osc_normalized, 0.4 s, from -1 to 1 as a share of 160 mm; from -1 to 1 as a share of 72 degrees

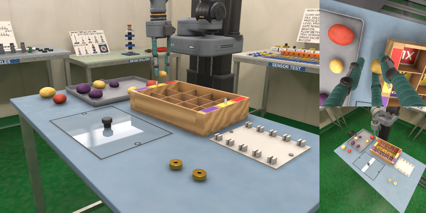R 369 138 110, -1 3 -100, -82 57 3, 37. Base. Camera 1081 1015 336, -60 -74 -32, -78 63 0

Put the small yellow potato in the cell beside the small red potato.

[0.077, 0.599, -0.007, 0.012, 0.010, -0.067, 0.57, 0.000, 0.000, 0.000]
